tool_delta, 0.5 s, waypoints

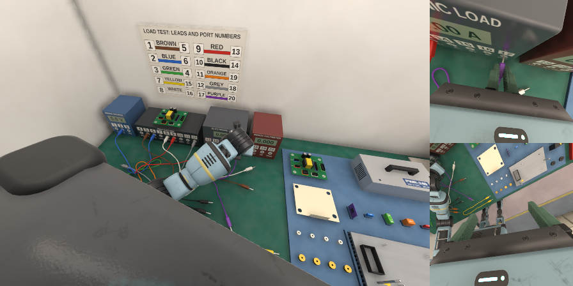R 340 123 117, 0 100 0, 89 0 -46, 110. L 100 566 470, 10 86 50, 98 1 -21, 11. Base. Head 28 47. Camera 616, 0 73 68, 100 0 0

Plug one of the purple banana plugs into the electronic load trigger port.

R500500500 L511499504500501500495 B500500500
